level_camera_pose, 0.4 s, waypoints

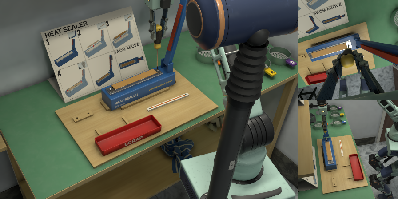R 50 780 1270, 0 100 -1, 85 0 53, 31. Camera 1806, 1 66 75, 100 -2 0
R512695568500600499585500553031

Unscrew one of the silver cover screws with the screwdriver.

R513695568501600500592499461000
